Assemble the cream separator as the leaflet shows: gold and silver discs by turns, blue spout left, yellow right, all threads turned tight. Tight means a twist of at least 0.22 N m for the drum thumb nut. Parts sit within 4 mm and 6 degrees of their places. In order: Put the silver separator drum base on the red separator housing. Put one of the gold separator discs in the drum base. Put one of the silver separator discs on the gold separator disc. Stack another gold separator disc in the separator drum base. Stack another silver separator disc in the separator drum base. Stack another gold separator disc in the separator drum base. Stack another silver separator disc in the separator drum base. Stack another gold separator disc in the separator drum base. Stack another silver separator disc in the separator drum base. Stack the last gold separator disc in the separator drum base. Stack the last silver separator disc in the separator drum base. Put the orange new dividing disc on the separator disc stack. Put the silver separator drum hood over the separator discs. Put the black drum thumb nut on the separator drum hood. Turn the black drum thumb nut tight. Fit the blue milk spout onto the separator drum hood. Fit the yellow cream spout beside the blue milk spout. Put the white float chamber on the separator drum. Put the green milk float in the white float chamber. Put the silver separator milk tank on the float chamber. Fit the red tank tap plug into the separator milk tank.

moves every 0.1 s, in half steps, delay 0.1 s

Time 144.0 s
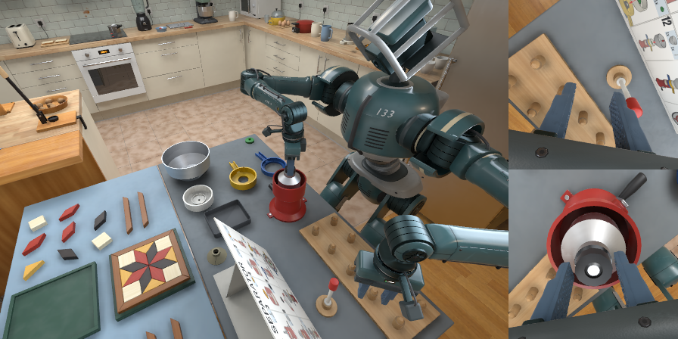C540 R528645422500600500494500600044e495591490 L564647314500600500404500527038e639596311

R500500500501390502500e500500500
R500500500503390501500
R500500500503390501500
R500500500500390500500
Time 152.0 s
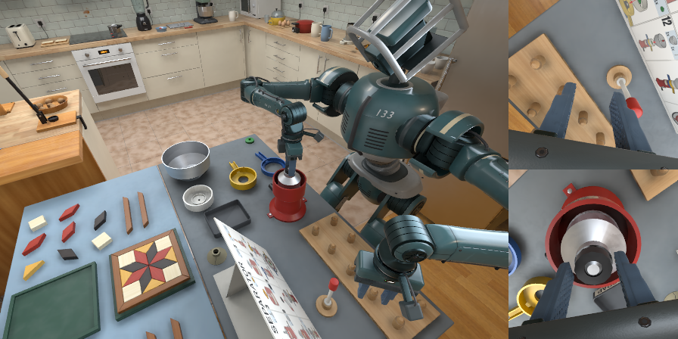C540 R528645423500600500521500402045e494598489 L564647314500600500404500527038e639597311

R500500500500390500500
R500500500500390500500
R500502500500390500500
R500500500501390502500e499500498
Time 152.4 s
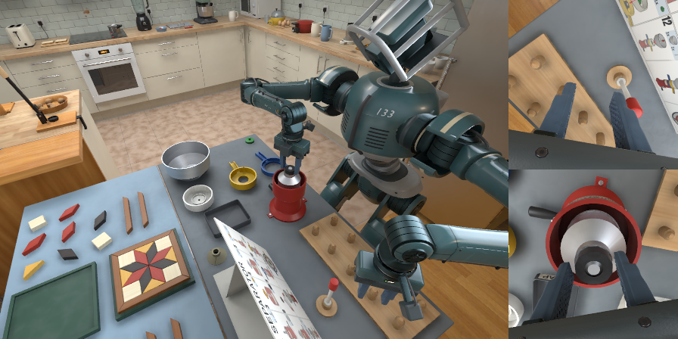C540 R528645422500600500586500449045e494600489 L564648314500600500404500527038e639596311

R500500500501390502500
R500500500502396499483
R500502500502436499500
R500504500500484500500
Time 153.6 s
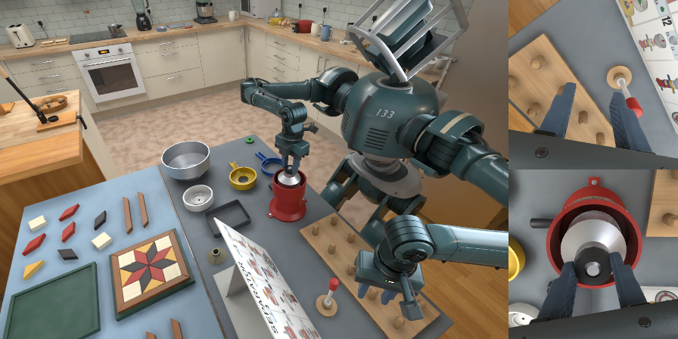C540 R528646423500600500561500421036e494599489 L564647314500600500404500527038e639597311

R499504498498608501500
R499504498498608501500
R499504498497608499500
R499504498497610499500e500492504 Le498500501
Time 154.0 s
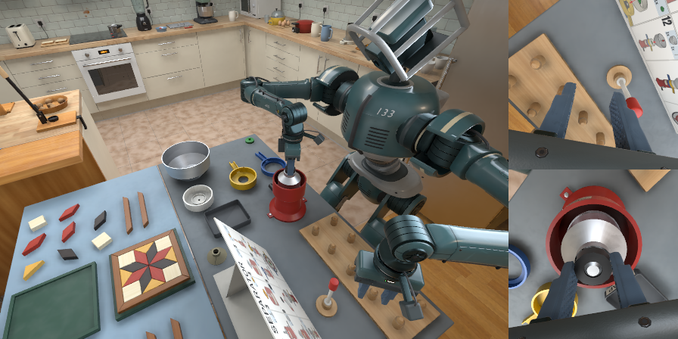C540 R529646423500600501487501401036e494598489 L564647314500600500404500527038e639596311

R499504498496610502500
R499504498496608502500
R497504499498608501500
R497504497498608501500
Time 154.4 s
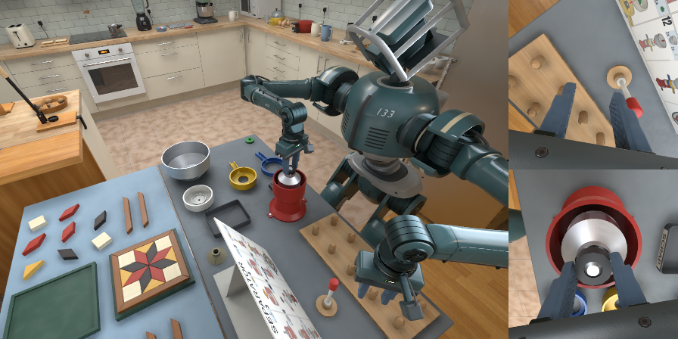C540 R529646423500600501420501440036e494597489 L564647314500600500404500527038e639596311

R497502499498608501500e501494502
R497502499497608503500
R497502499499608503500
R497502499499608503500e501488502
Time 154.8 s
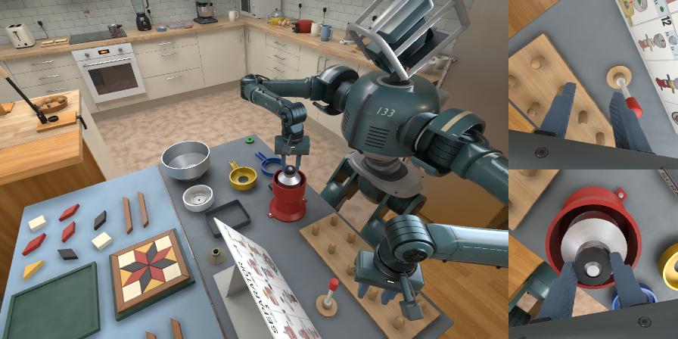C540 R529646423501600500401501515036e494596489 L564647314500600500404500527038e639595311

R497502499499606503500
R497502499499606503500
R497502499498606501500
R497502499498600501500
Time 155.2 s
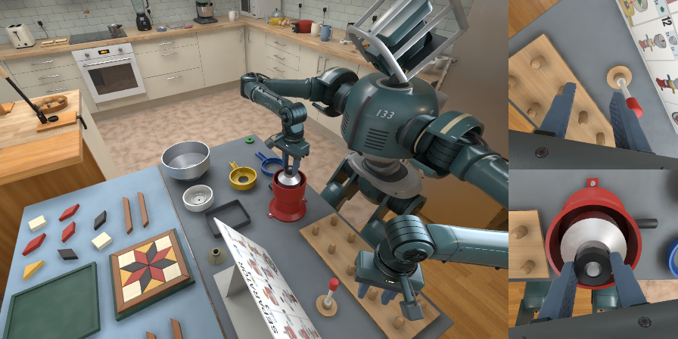C540 R529646422500600500441500581036e495595490 L564647314500600500404500527038e639597311

R497502499500562500500
R497502499501522502500
hold
hold
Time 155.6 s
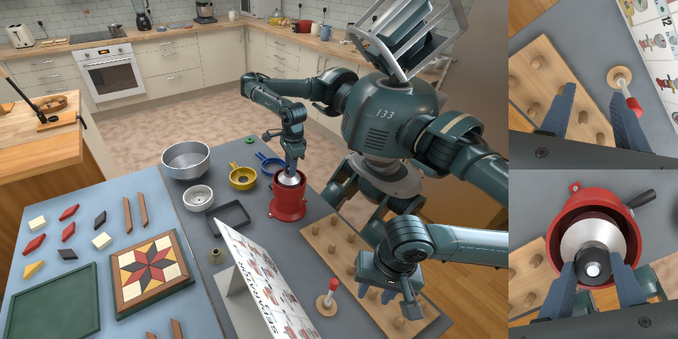C540 R529646422500600500474500597036e495594490 L564647314500600500404500527038e639597311

R497502499500530500500
R497502499500552500500
R497502499500538500500
R498502501500516500500
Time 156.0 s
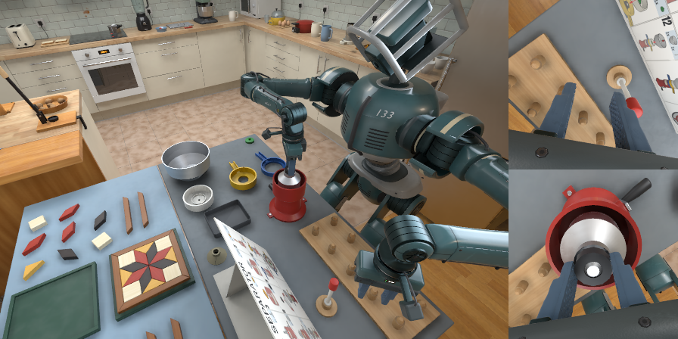C540 R529646422500600500495500600036e495594490 L564647314500600500404500527038e639597311

hold
hold
R499502498500486500500
R499502498500472500500e500494500
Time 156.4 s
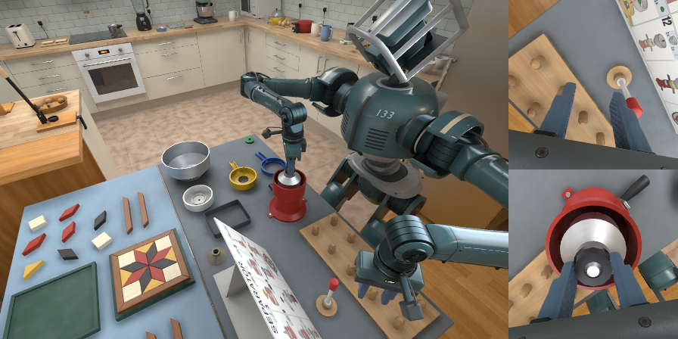C540 R529646423500600500496500600036e495594490 L564647314500600500404500527038e639597311

R498502501500478500500
R500502500500490500512
hold
hold
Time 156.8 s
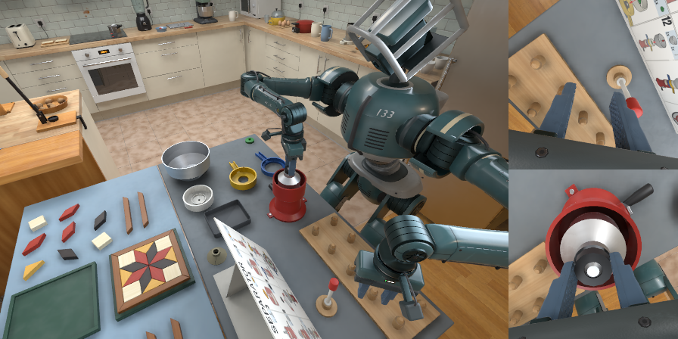C540 R528646422500600500484500599040e495593490 L564647314500600500404500527038e639596311

R500500500
hold
hold
R500488500
R499474503
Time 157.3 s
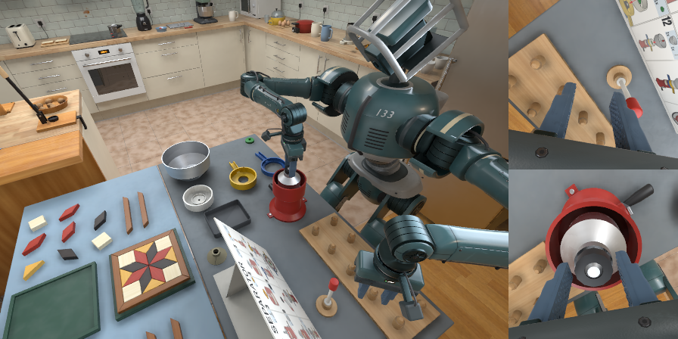C540 R528646422500600500483500599048e495593490 L564647314500600500404500527038e639596311

R497458508500496500500
R492450517500490500500
R486466537500482500500
R481492555500474500470
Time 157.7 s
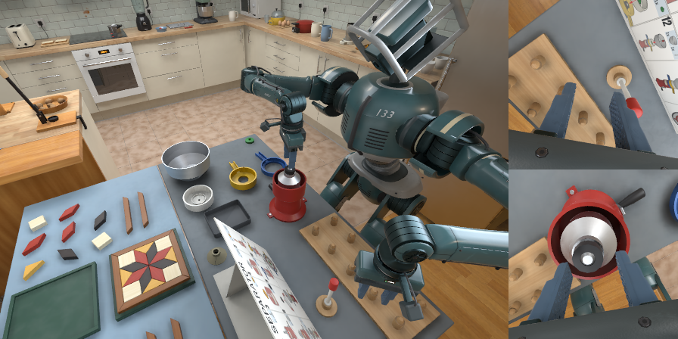C540 R527637425500600500478500598048e495590492 L564647314500600500404500527038e639596311

R475514566500468500500
R472530570500464500500
R471542572500464500500
R471550572501464502500
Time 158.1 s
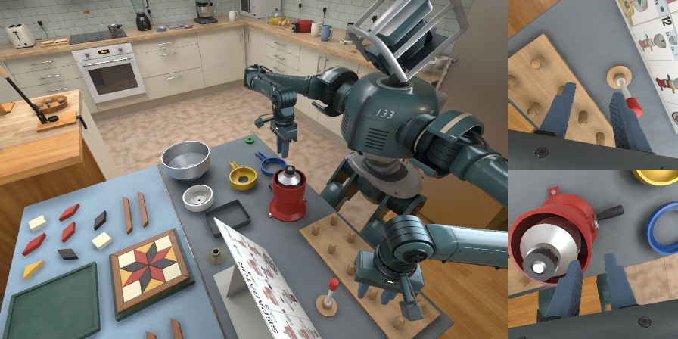C540 R522641440500600499455501589020e498593508 L564647314500600500404500527038e639596311

R471554572503464501500
R473556572503464501500
R473558572500464500500
R471558572500462500500
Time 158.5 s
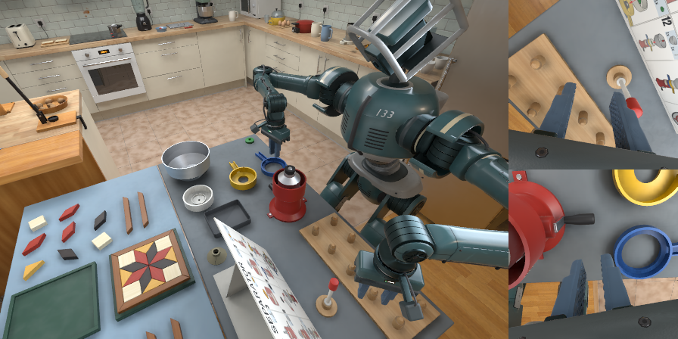C540 R516653455500600500433500574018e506600528 L564647314500600500404500527038e639596311

R471556572501462502500
R471556572503464501500
R471556572502464499500
R471556571500464500500
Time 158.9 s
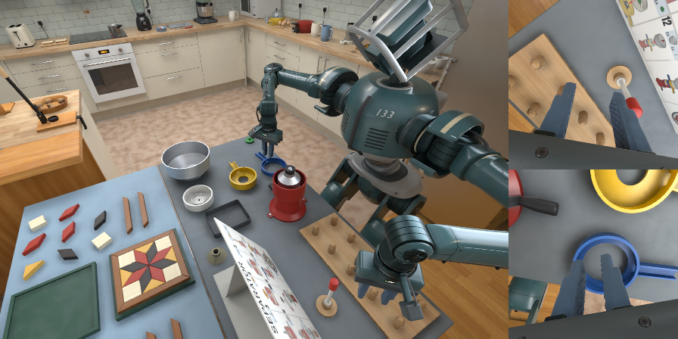C540 R510665471500600500416500554018e519603544 L564647314500600500404500527038e639596311

R473552567501466502500
R477548561501468502500
R481536546500476500500
R489522529500486500500
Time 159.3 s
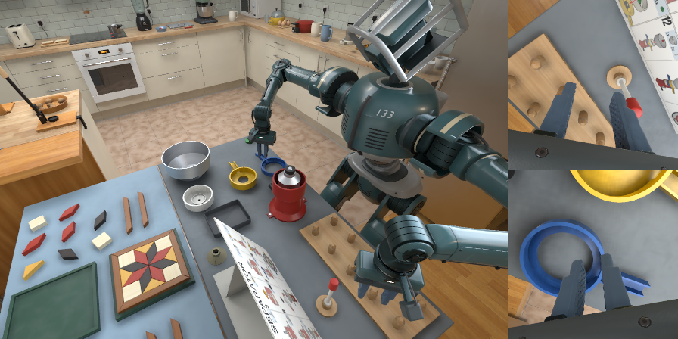C540 R504676485500600500405500532018e530602552 L564647314500600500404500527038e639596311

R495510513500492500500
hold
hold
hold
R501512497
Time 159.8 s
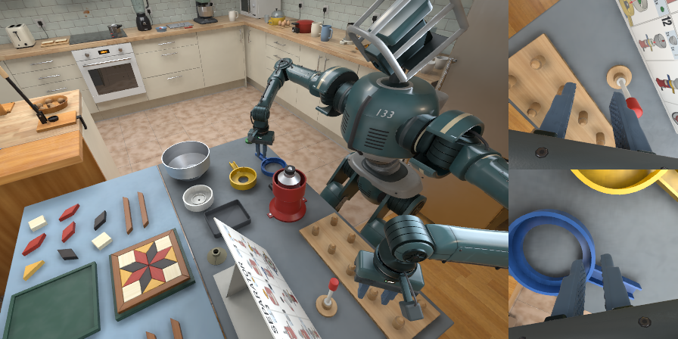C540 R503678488500600500404500527018e532601554 L564647314500600500404500527038e639596311

R501528497
R502544499
R502550499
R502540499
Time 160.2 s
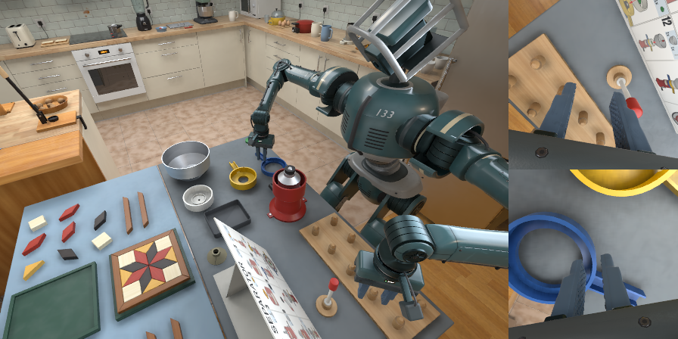C540 R503684487500600500404500527018e530602553 L564647314500600500404500527038e639596311

R500524500501500502482
R500512500
R499504498500500500500
hold
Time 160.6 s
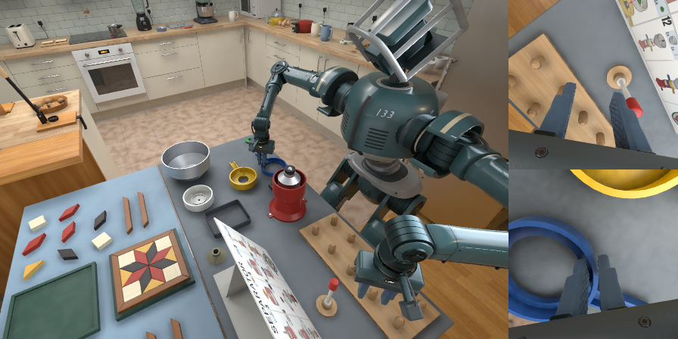C540 R504690487500600500404500527007e528604551 L564647314500600500404500527038e639596311

R498500501
hold
hold
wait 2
R501488497500498500500
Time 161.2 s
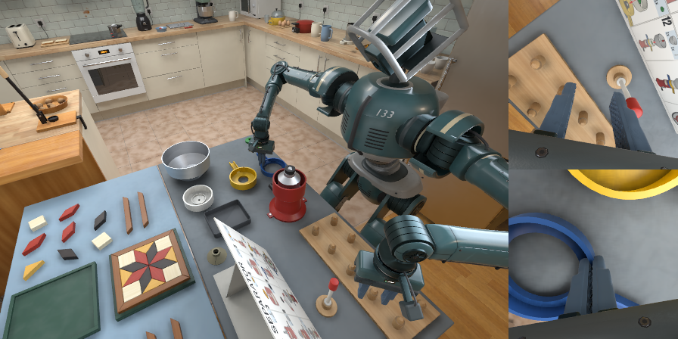C540 R504690487500600500404500527002e528604551 L564647314500600500404500527038e639596311

R501472493500494500500
R498452481500484500500
R497438470500474500500
R499444463500468500500
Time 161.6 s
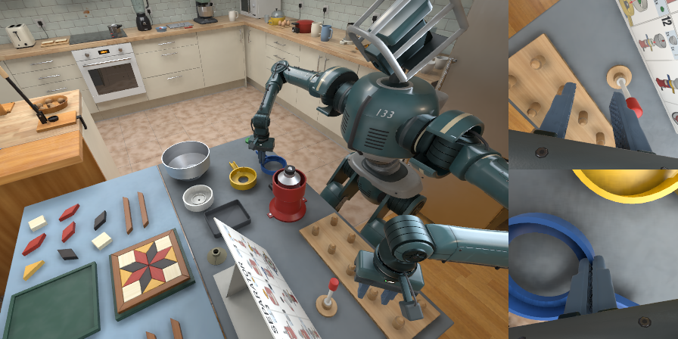C540 R503684485500600500402500521002e528603551 L564647314500600500404500527038e639596311

R500458461500464500500
R498468461500462500500e468498477
R498472461500462500500
R500474461500462500500
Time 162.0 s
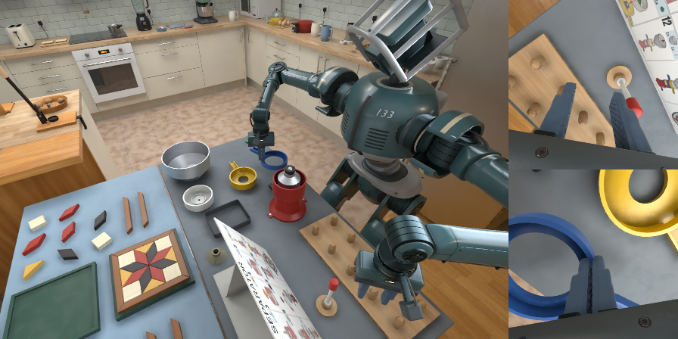C540 R503674477500600500400500495002e524603548 L564647314500600500404500527038e639596311

R502476462502462499500
R502474462500462500500
R503474463499464498500
R505474463499464498500
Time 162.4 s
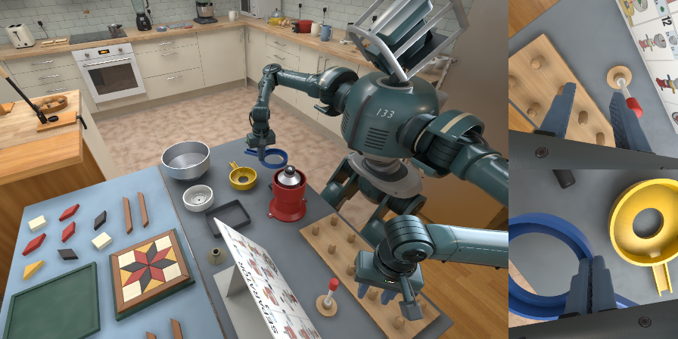C540 R503669469500600500406500466002e517603542 L564648314500600500404500527038e639596311

R505476463500462500500
R506476464500462500500
R508476465500462500500
R509474467500462500500
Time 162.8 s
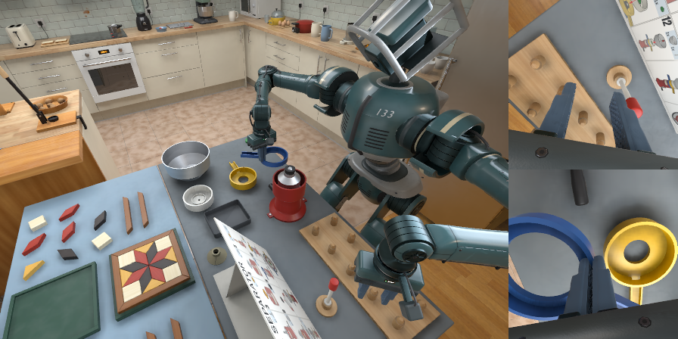C540 R504663461500600500419500441002e511603536 L564647314500600500404500527038e639596311

R511474466500462500500
R511476466500464500500e477486469
R511476466500464500500
R512474468500462500500
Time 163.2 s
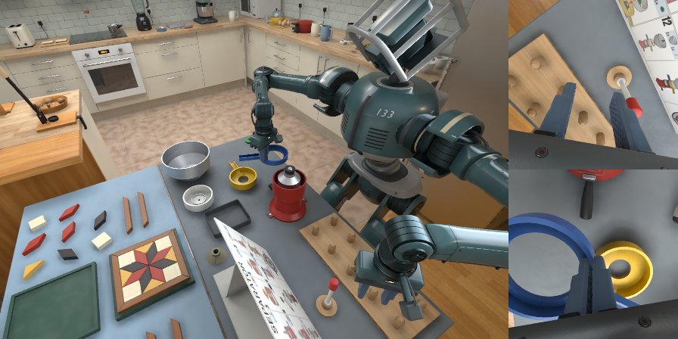C540 R507658453500600500439500421002e506601529 L564648314500600500404500527038e639597311

R515474469500462500500
R515476469500462500500
R515476469500464500500
R517476470500464500500
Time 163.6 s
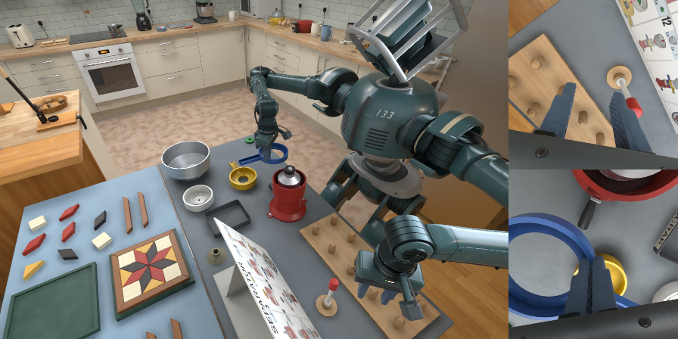C540 R509652447500600500464500407002e502599522 L564647314500600500404500527038e639597311

R518474472500462500500
R520474471500462500500
R520476471500462500500
R521476473500462500500
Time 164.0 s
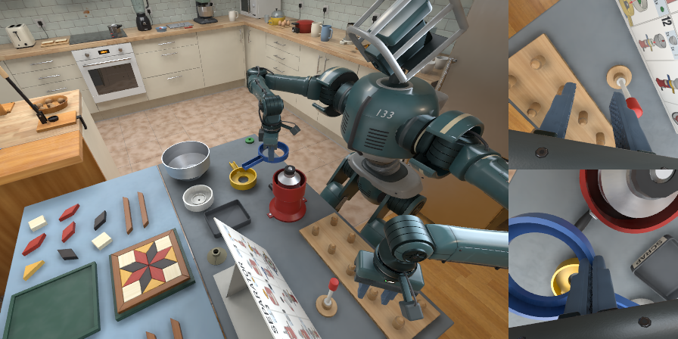C540 R513647440500600500492500400002e499597514 L564647314500600500404500527038e639597311

R523476474500462500500
R523476474500464500500
R523476474500464500500
R524478476500462500500e493484466
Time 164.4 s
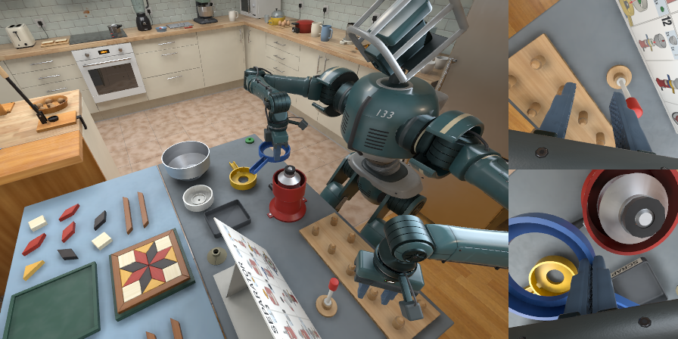C540 R518642434500600500520500402002e497595506 L564647314500600500404500527038e639597311

R527482477500462500500e495480465
R529486476500462500500e494490463
R529488476500462500500e496492462
R529490476500464500500e496496462
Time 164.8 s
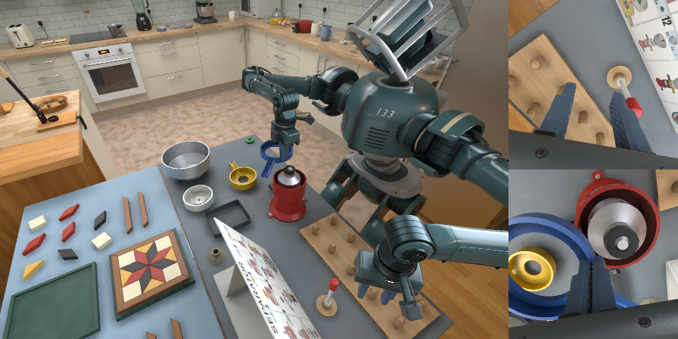C540 R524638429500600500547500412002e495592498 L564647314500600500404500527038e639596311

R529492478500464500500e499494459
R532496479500462500500
R533498481500462500500
R533498481500462500500
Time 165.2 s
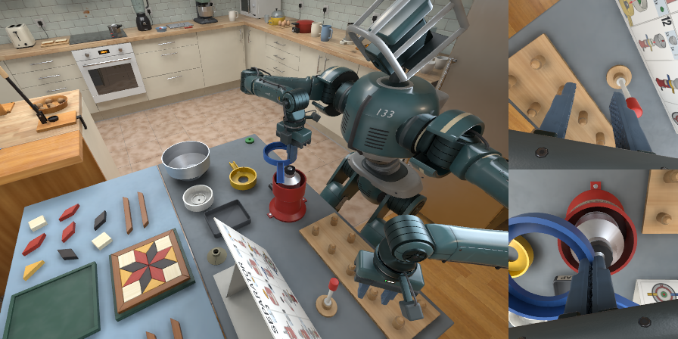C540 R530636424500600500570500429002e495591490 L564647314500600500404500527038e639596311

R535498480500462500500
R535498480500464500500
R534500482500464500500
R528500485500470500500
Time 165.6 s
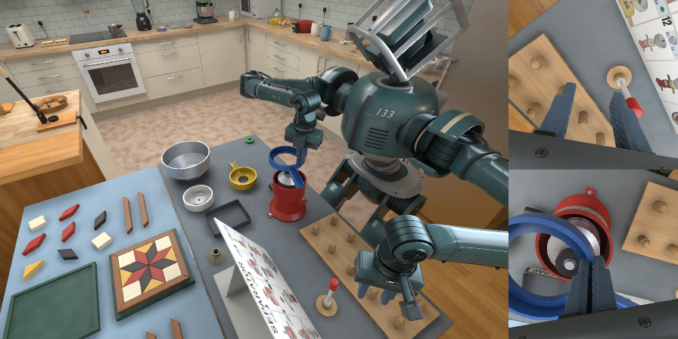C540 R538636420500600500587500451002e495591481 L564647314500600500404500527038e639596311

R521500488500480500500
R511500495500490500500
hold
hold
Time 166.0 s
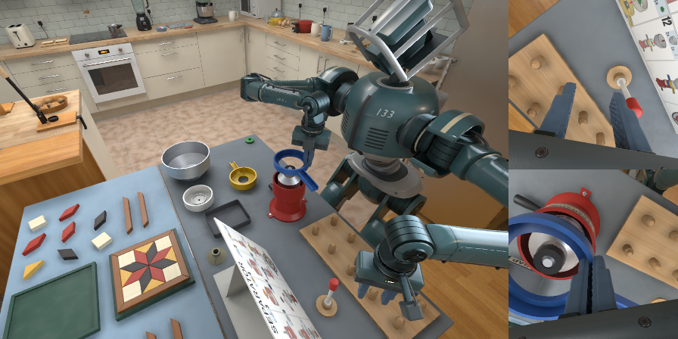C540 R542636417500600500594500466002e496591476 L564647314500600500404500527038e639596311

hold
R498506501500494500500
R498516501500488500500
R498536501500490500500
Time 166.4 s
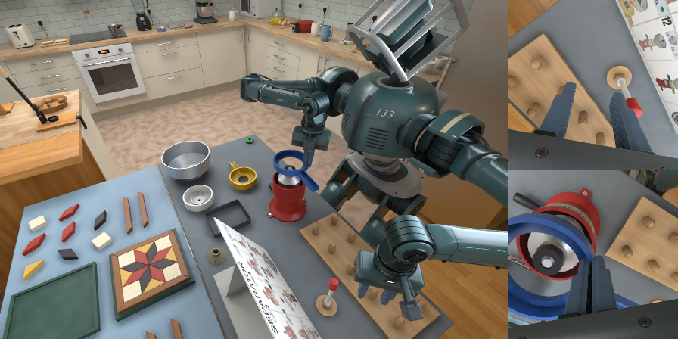C540 R542637418500600500595500469002e496591476 L564647314500600500404500527038e639596311

R498554501500494500500
R498558501
R500552500
R500536500
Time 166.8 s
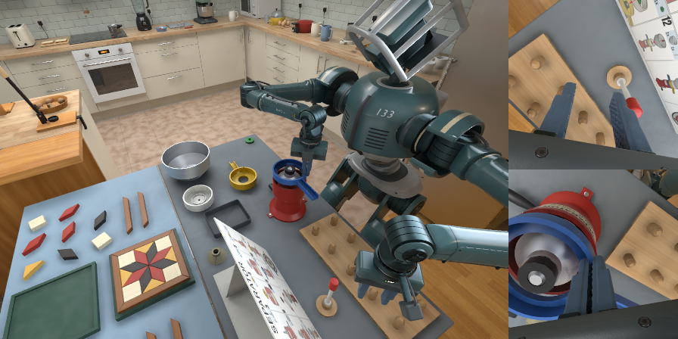C540 R542648418500600500596500473002e495598477 L564647314500600500404500527038e639596311

R500522500501500502513
R500510500
R500502500500500500500
hold
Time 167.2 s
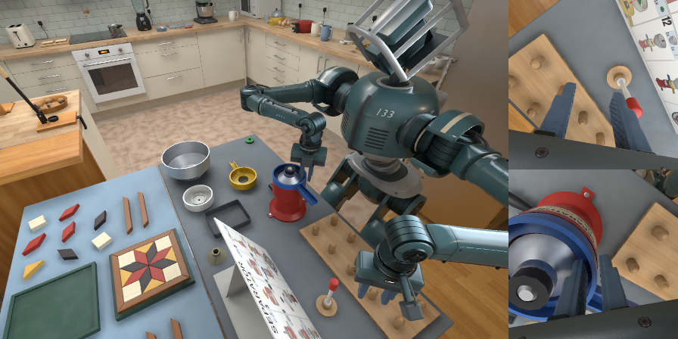C540 R542652418500600500596500473015e495601476 L564647314500600500404500527038e639596311

hold
hold
R500488500e498486501
R498474501500502500500
R492456506500504500500
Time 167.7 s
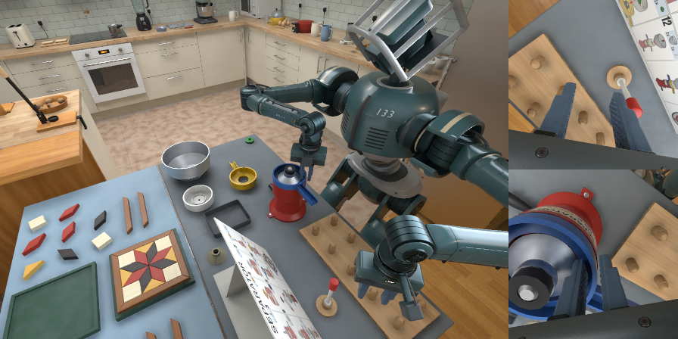C540 R542651418500600500596500473015e495600477 L564647314500600500404500527038e639596311

R480444514500508500500
R459452525500518500500
R438470537500526500503
R426488545500532500500
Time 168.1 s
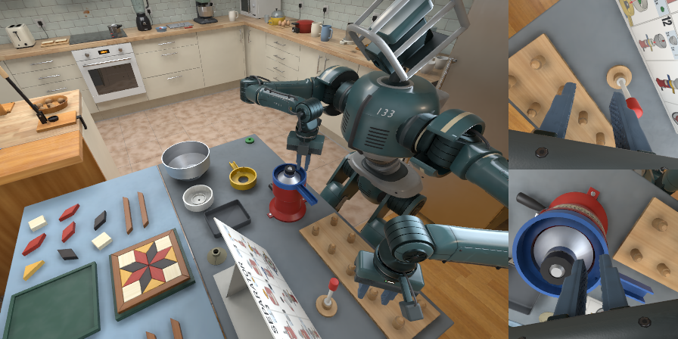C540 R537641421500600500594500466015e495594482 L564648314500600500404500527038e639596311

R421502549500534500500
R421520549500534500500
R420536547500534500500
R428552544500532500500
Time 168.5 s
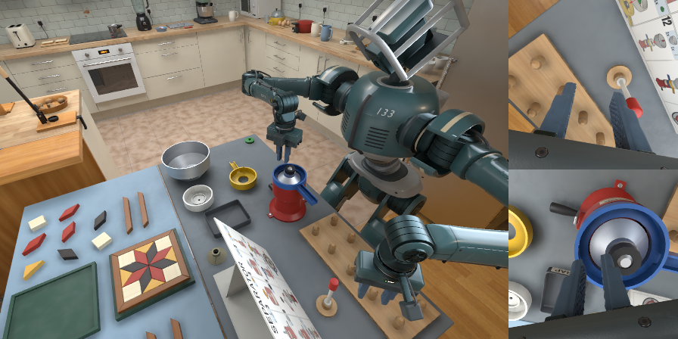C540 R521641431500600499583500444018e496596502 L564647314500600500404500527038e639596311

R433562541501528502500
R438570537501526502500e517520547
R443576535500524500500
R445578534500524500500
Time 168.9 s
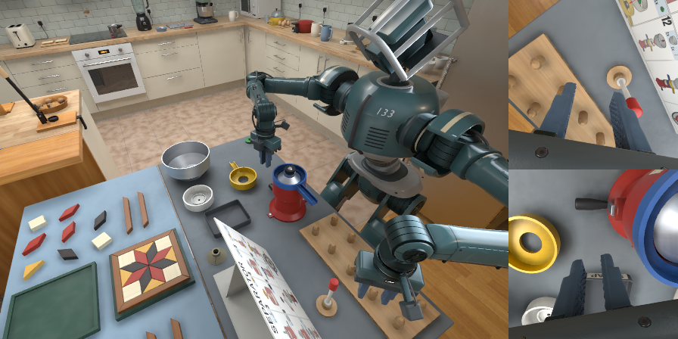C540 R506654440500600500568500427018e499602515 L564647314500600500404500527038e639596311

R447576533500522500500
R450570530501520502500
R457562526501518502500
R469544519500514500500
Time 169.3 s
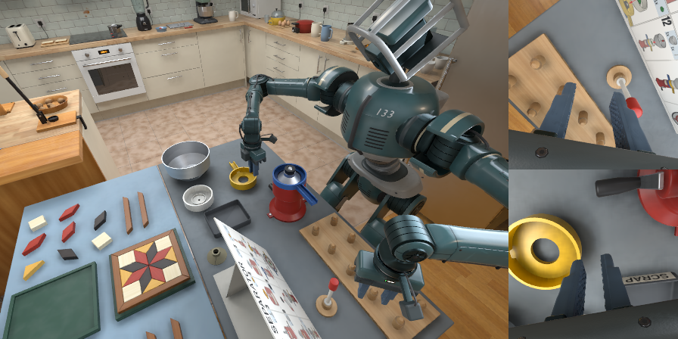C540 R494670447500600500555500417018e503607521 L564647314500600500404500527038e639596311

R482528513500508500500
R492512506
hold
hold
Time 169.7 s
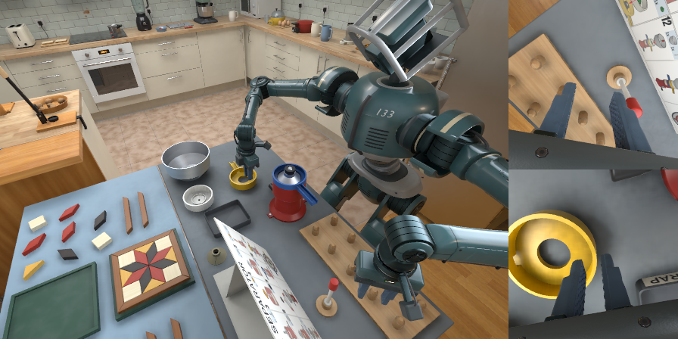C540 R490677450500600500549500413018e504610523 L564647314500600500404500527038e639596311

hold
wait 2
R502508499
R501518497
R499534498
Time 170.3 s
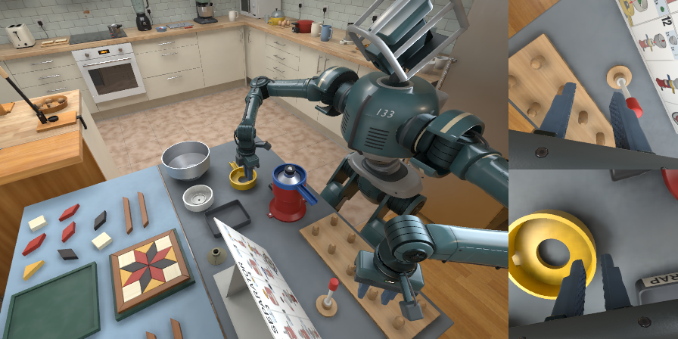C540 R490678450500600500550500413018e504610523 L564647314500600500404500527038e639596311

R500544500
R500542500
R500534500
R500524500
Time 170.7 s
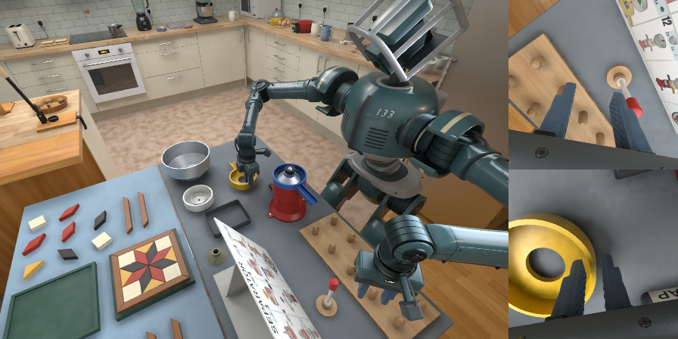C540 R490687450500600500549500413018e504613521 L564647314500600500404500527038e639596311

R499516503500502500482
R500508500
R500504500498500501500
hold
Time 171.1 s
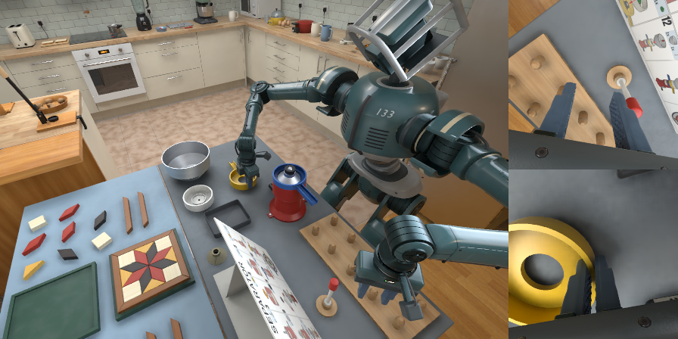C540 R490690450500600500549500413005e504615521 L564647314500600500404500527038e639596311

R500502500
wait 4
R502490499
R503474497
R507450492e496476500
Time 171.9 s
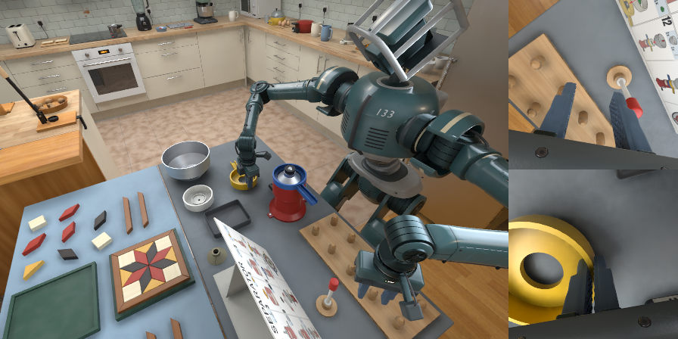C540 R490689450500600500549500413004e504614521 L564648314500600500404500527038e639596311

R517428488
R526416479
R533412472
R541412464502498499500
